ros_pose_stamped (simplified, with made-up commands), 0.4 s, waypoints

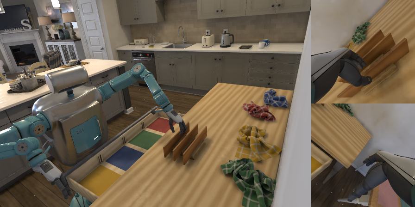R 441 -350 984, 0 0 -100, 100 0 0, 96, tips 15 -12 123, 21 106 124, 4 106 125. L 651 269 953, 0 0 -100, -100 1 0, 36, tips 15 -21 124, 21 -73 125, 4 -73 125. Base. Camera 1173 -566 1616, -56 71 -43, 81 57 -11
right_pose: {position: {x: 0.4410, y: -0.3503, z: 0.9837}, orientation: {x: 0.707, y: 0.707, z: 0.000, w: 0.000}}
right_gripper: {position: 0.0960}
right_thumb: {thumb_x: 0.0150, thumb_y: -0.0120, thumb_z: 0.1231}
right_index: {index_x: 0.0212, index_y: 0.1056, index_z: 0.1243}
right_middle: {middle_x: 0.0040, middle_y: 0.1063, middle_z: 0.1253}
left_pose: {position: {x: 0.6512, y: 0.2694, z: 0.9534}, orientation: {x: -0.702, y: 0.712, z: 0.001, w: 0.001}}
left_gripper: {position: 0.0362}
left_thumb: {thumb_x: 0.0148, thumb_y: -0.0214, thumb_z: 0.1244}
left_index: {index_x: 0.0208, index_y: -0.0726, index_z: 0.1254}
left_middle: {middle_x: 0.0043, middle_y: -0.0727, middle_z: 0.1251}
base: {forward: 0.0000, left: 0.0000, turn_left: 0.000}

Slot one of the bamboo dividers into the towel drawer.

right_pose: {position: {x: 0.4410, y: -0.3503, z: 0.9836}, orientation: {x: 0.707, y: 0.707, z: 0.000, w: 0.000}}
left_pose: {position: {x: 0.6513, y: 0.2688, z: 0.9265}, orientation: {x: -0.705, y: 0.709, z: -0.002, w: 0.002}}
left_gripper: {position: 0.0366}
left_thumb: {thumb_x: 0.0149, thumb_y: -0.0210, thumb_z: 0.1240}
left_index: {index_x: 0.0218, index_y: -0.0721, index_z: 0.1254}
base: {forward: -0.0005, left: 0.0002, turn_left: 0.000}
